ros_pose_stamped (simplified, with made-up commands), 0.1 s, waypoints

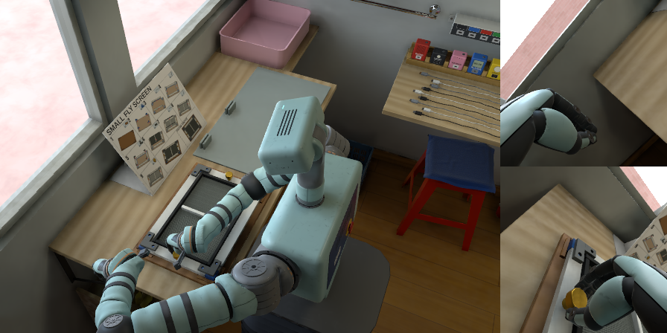R 404 66 58, 0 0 -100, 94 -35 0, 21, tips 11 22 105, 18 57 106, 3 55 105. L 518 250 126, 9 0 -100, -100 1 -9, 0, tips 12 -35 104, 18 -42 105, 4 -41 105. Base. Camera -140 699 1384, 28 -60 -75, -91 -42 0
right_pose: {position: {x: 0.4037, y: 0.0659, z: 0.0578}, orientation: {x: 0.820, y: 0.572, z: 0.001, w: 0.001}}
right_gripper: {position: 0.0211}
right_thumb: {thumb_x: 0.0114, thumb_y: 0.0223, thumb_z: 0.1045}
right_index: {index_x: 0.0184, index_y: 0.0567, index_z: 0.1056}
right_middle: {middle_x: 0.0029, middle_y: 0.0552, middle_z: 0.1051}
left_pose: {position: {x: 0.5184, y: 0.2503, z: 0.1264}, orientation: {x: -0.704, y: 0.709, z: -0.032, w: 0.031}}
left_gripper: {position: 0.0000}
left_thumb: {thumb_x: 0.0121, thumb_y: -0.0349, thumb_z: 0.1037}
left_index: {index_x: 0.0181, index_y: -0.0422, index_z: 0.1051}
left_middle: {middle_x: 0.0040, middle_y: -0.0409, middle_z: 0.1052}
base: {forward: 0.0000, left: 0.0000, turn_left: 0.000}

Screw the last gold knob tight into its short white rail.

right_pose: {position: {x: 0.4042, y: 0.0673, z: 0.0581}, orientation: {x: 0.821, y: 0.570, z: 0.000, w: 0.002}}
right_gripper: {position: 0.0070}
right_thumb: {thumb_x: 0.0127, thumb_y: 0.0235, thumb_z: 0.1041}
right_index: {index_x: 0.0187, index_y: 0.0560, index_z: 0.1058}
right_middle: {middle_x: 0.0040, middle_y: 0.0551, middle_z: 0.1049}
left_pose: {position: {x: 0.5183, y: 0.2514, z: 0.1261}, orientation: {x: -0.704, y: 0.709, z: -0.031, w: 0.031}}
left_thumb: {thumb_x: 0.0130, thumb_y: -0.0388, thumb_z: 0.1028}
left_index: {index_x: 0.0181, index_y: -0.0393, index_z: 0.1042}
left_middle: {middle_x: 0.0040, middle_y: -0.0399, middle_z: 0.1048}
base: {forward: 0.0000, left: 0.0008, turn_left: 0.000}
